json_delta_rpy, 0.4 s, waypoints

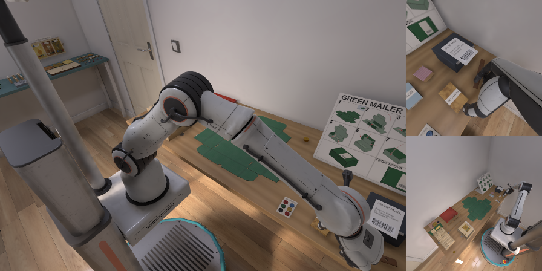R 333 -612 41, 30 39 -87, 22 -92 -33, 52, tips 22 16 177, 21 117 178, 9 62 105, -14 57 94, -31 56 85. Base. Camera -174 -594 749, 55 58 -60, 67 -74 -10

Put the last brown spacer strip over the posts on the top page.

{"arm": {"position": {"x": -18.8, "y": 15.1, "z": -2.7}, "rotation": {"roll": 0.8, "pitch": 0.7, "yaw": -0.2}, "grip": 0.39, "thumb": {"thumb_x": -0.1, "thumb_y": -0.6, "thumb_z": 0.0}, "index": {"index_x": -1.2, "index_y": 0.8, "index_z": 0.0}, "middle": {"middle_x": 0.2, "middle_y": 0.7, "middle_z": -0.4}, "ring": {"ring_x": -0.1, "ring_y": 0.4, "ring_z": -0.8}, "little": {"little_x": 0.1, "little_y": -0.1, "little_z": -0.3}}, "base": {"forward": 0.1, "left": -0.3, "turn_left": 0.0}}
